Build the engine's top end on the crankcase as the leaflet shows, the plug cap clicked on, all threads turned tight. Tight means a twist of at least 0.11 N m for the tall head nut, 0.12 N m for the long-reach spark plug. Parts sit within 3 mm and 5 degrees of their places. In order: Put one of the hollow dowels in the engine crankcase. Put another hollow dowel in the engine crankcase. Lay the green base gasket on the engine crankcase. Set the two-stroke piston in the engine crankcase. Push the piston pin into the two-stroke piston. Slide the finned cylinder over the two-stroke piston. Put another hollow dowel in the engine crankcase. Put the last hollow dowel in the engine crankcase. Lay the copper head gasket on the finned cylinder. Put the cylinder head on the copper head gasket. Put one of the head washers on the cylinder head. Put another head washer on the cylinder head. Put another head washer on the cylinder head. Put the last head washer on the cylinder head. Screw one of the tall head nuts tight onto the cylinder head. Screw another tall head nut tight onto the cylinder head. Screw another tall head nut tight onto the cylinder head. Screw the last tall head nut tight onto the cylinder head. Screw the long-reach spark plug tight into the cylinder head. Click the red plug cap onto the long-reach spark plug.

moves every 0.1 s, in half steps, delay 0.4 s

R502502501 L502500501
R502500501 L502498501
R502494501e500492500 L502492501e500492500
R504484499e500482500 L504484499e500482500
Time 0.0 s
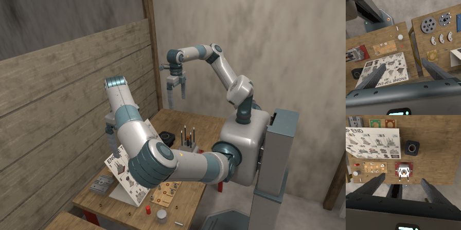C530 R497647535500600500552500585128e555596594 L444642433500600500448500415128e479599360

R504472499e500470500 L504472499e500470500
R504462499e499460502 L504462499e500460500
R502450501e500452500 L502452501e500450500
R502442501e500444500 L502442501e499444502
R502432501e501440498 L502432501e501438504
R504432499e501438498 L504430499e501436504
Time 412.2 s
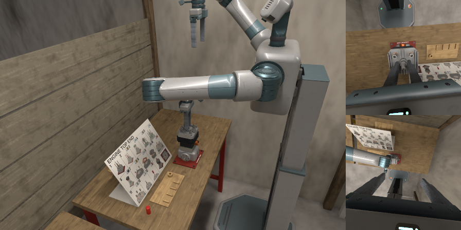C530 R528571558500600500541500591128e579520624 L509687531500600500476500403030e475592459

L502502501502348501500
L502502501502348501500e502528492
L502502499500346500500
L502500499500346500500
L502502499500346500500e502526492
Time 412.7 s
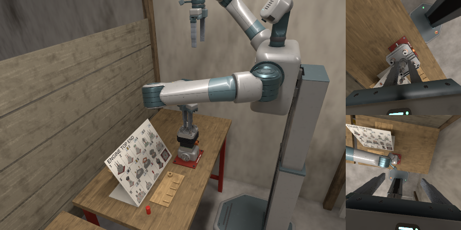C530 R529571558500600500541500591128e579520624 L509686531500600500570500428030e475597457

L500500500502346501500
L500502500502346501500
L502502499502346501500
L502502499500346500500e505532495
L502502499500346500500
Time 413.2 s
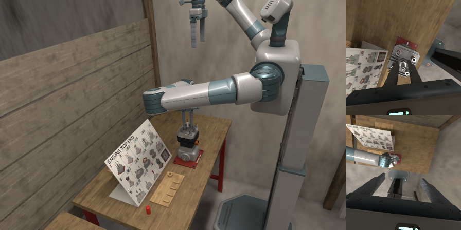C530 R528571558500600500541500591128e579520624 L510686531500600500598500522030e476603455

L502500501500346500500
L502502499500354500500
L502500501500392500500
L502502499500436500500
hold
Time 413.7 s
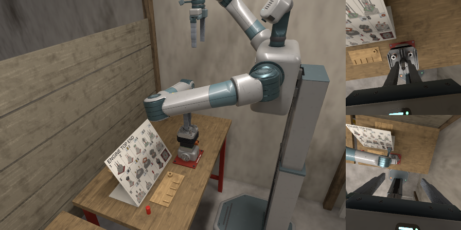C530 R528571558500600500541500591128e579520624 L509686531500600500533500595030e476609453

hold
hold
L502500499499500502470
hold
hold
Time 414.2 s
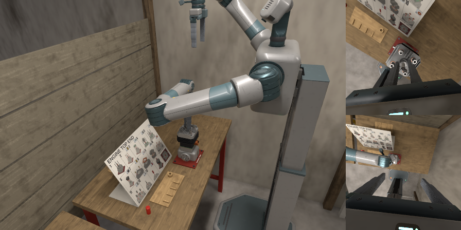C530 R528571558500600500541500591128e579520624 L509687531500600500467500594030e477614453

L502500499500500500500
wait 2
L502500499500544500500e496482501
L502500499500588500500
L502500499500626500500
L502500499500640500500
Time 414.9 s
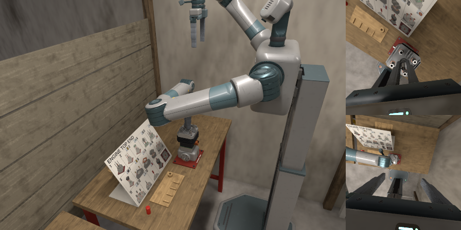C530 R528571558500600500541500591128e579520624 L509687531500600500466500594020e477614453

L502500499500646500500e494466507
L502500499500648500500
L502500501499648502500
L502500501499648502500e495468509
L502500501499650502500
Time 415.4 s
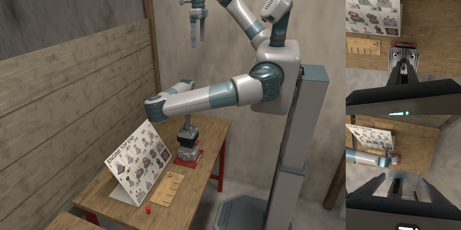C530 R528571558500600500541500591128e579520624 L509687531500600500527500596020e477610453

L502500499500650500500
L502500499499650502500e498466514
L502500499499650502500
L502500499499650502500
L502500499499650502500
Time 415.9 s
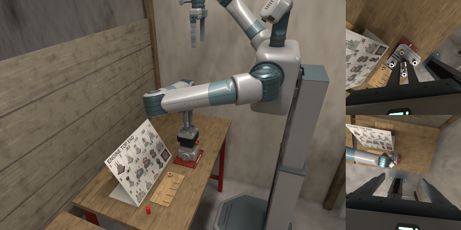C530 R528571558500600500541500591128e579520624 L509687531500600500595500531020e476604454

L502500499499648502500e499468512
L502500499499648502500
L502500499498648501500
L502500499498650501500
L502500499498650501500
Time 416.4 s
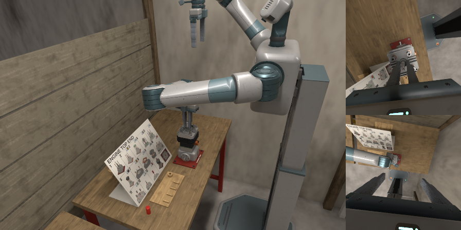C530 R528571558500600500541500591128e579520624 L509687531500600500578500437020e475598456

L502500499500642500500e502474515
L502500499500606500500
L502500499500564500500
hold
hold
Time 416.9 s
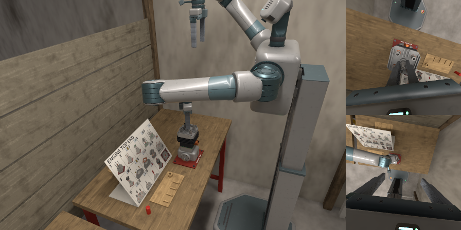C530 R528571558500600500541500591128e579520624 L509687531500600500491500400020e475593458

hold
hold
hold
L502500499500504500511
hold
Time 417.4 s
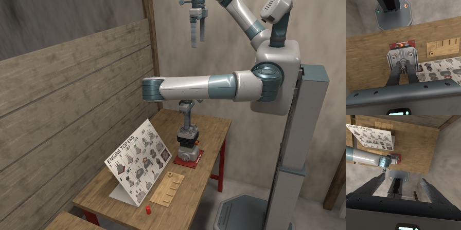C530 R528571558500600500541500591128e579520624 L509687531500600500457500410021e475590459

hold
hold
hold
hold
L502480501
L502456499
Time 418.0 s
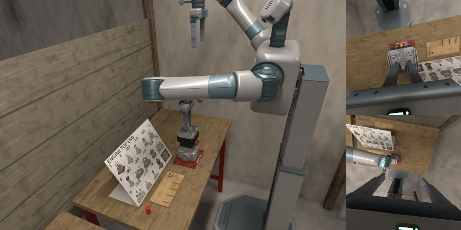C530 R528571558500600500541500591128e579520624 L509687531500600500456500410032e475590459

L501420498
L498396491500498500500
L483400466
L468426437500496500506
L451476407500494500500e505478387
L441522392500494500500
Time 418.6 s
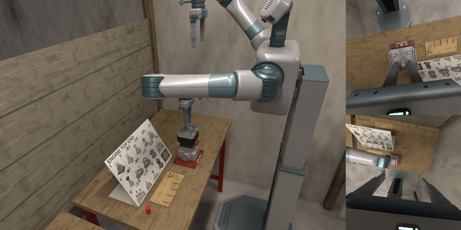C530 R528571558500600500541500591128e579520624 L509679531500600500455500411032e475587458

L435554384498494499500
L434570382498494499500
L434574382
L436576382499494502500e530538373
L436576380e535534385
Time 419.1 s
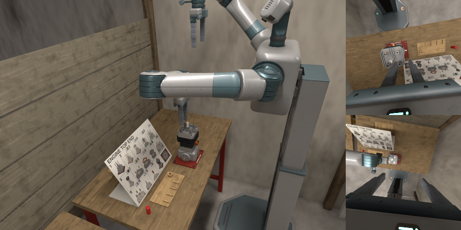C530 R529571558500600500541500591128e579520624 L502671517500600501458501409038e476579442

L436576380499494502500
L434576382
L434576380500494500500
L434576382499494502500
L434576380499494502500
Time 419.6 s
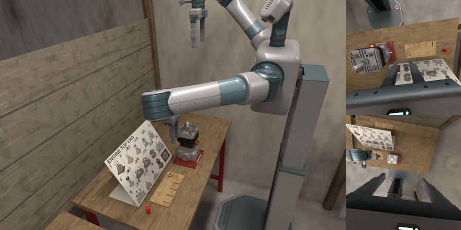C530 R528571558500600500541500591128e579520624 L490683497500600500461500408038e480587418

L434576380499494502500e540520432
L434576382e537518442
L434574382499494502500
L434574382499494502500
L436576382499494502500
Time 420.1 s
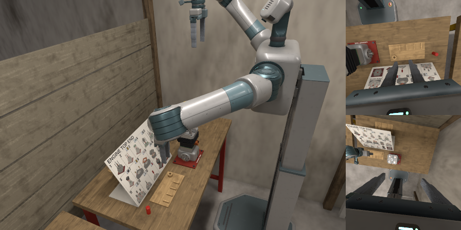C530 R528571558500600500541500591128e579520624 L476699472500600500464501407038e489593398

L434576382499494502500
L437572385
L441570392499496502500
L455562417499496502500
L470554444
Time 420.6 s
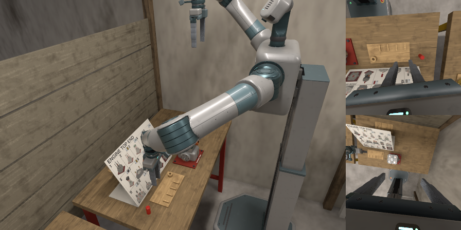C530 R528571558500600500541500591128e578520624 L463714449500600500468501405038e496597388

L485538471
hold
hold
hold
hold
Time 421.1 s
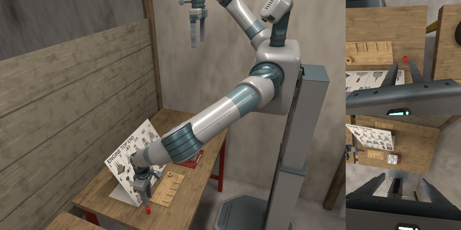C530 R528571558500600500541500591128e578520624 L454726432500600501470501404038e499603385

hold
hold
L501500502
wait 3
L502512499e493502509
L503526497e489508516
L503544497
L501554498
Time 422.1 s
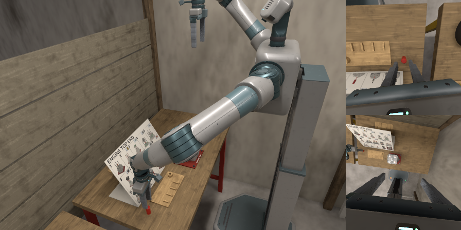C530 R528571558500600500541500591128e578520624 L453728431500600500471500404038e499604386

L502554499
L502544501
hold
L502514501
hold
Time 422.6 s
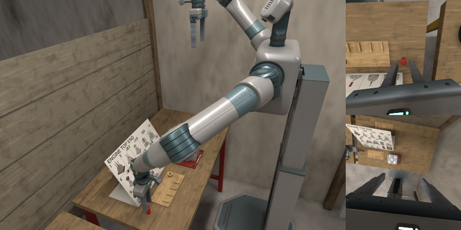C530 R528571558500600500541500591128e578520624 L453733430500600500471500404038e497606389

hold
L502500501
L502500501500500500462
hold
hold
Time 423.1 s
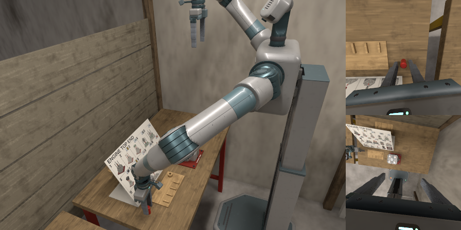C530 R528571558500600500541500591128e578520624 L453739430500600500471500404038e496609391

hold
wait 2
L502480501
L504456501
L506420508
L514392516
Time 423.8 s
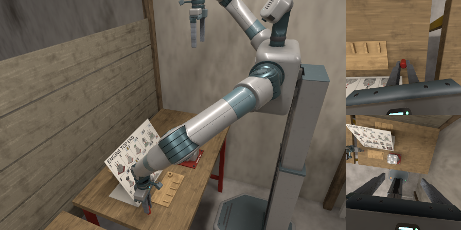C530 R528571558500600500541500591128e578520625 L453739430500600500471500404021e496609391

L523376536
L534374555
L547384578e503450488
L556398595499498498500
L564414605
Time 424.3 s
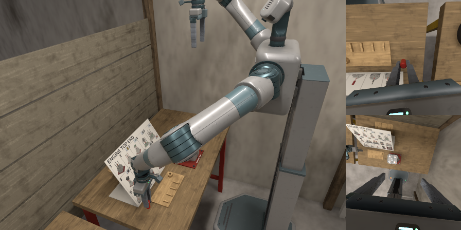C530 R528571558500600500541500591128e578520624 L453730431499600500471500404021e498604387

L567424615
L571430618
L572434620e460478555
L572434620e455474562
L574436621
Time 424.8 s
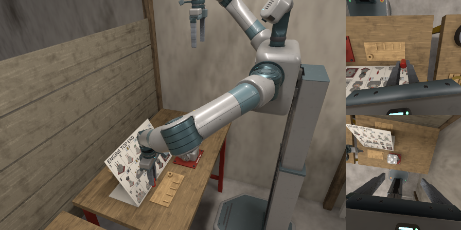C530 R528571558500600500541500591128e578520624 L461708446500600500471500404021e499595384

L574436621
L573434623
L572434620
L572434620e453468609
L572436620e455466614
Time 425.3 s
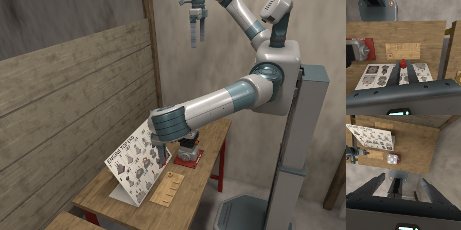C530 R528571558500600500541500591128e579521624 L476693471500600500471500404021e492591394

L572436622e458460625
L574436621
L572436620
L572436620
L572438620
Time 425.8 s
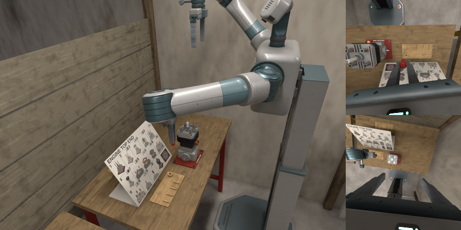C530 R528571558500600500541500591128e579520624 L488681494500600500471500404021e482586413

L571446618e492464639
L567460610502498501500
L550490581
L533516551
L517524521
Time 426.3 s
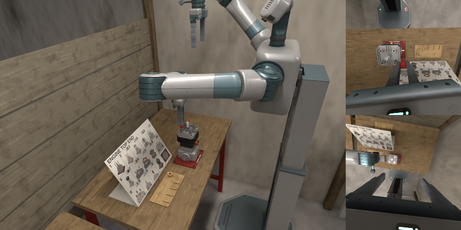C530 R528571558500600500541500591128e578520624 L502668518500600500471500404021e476579438

hold
L504510501
hold
hold
hold
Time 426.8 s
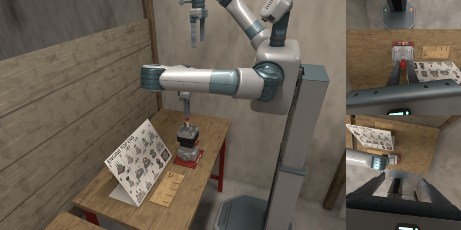C530 R529571558500600500541500591128e579520624 L509667531500600500472500404021e476577456

hold
hold
L501500498
L501500496
hold
hold
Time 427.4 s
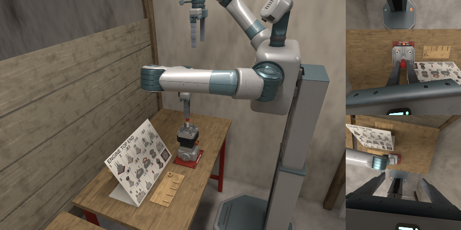C530 R528571558500600500541500591128e579520624 L509668531500600500472500404021e475578457

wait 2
L502506501
L502510501
L504516501
L504520501
L502522501
L502524499
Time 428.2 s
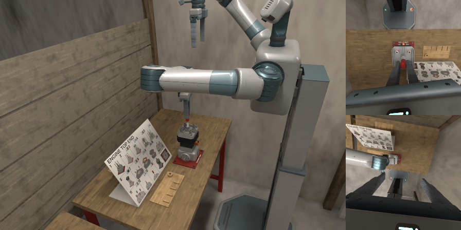C530 R528571558500600500541500591128e579520624 L509668531500600500472500404021e475578456

L502524499
L502524499
L502524499
L502524499
L502524499
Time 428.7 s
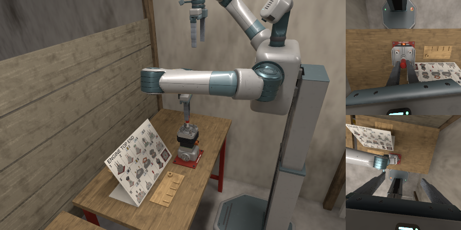C530 R528571558500600500541500591128e579520624 L509672531500600500472500404021e475581457

L502522501
L500522500
L500524500
L500530500
L501534498
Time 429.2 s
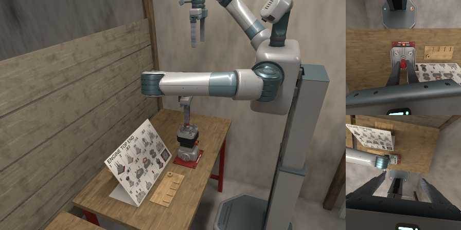C530 R528571558500600500541500591128e579520624 L509677531500600500472500404021e475584457

hold
hold
L502528499
hold
hold
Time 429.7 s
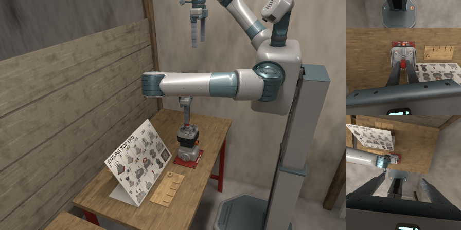C530 R529571558500600500541500591128e578520624 L509677531500600500472500404021e475585458

L502516499
L502510499
L502504499
L502500499
L502498499
hold
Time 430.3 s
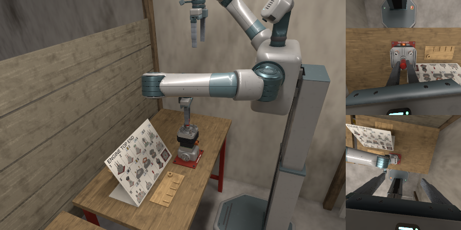C530 R529571558500600500541500591128e578520624 L509678531499600500472500404021e475586458

hold
hold
L502500501498500499517
L502502501e500494506
hold
L502504499500500500500
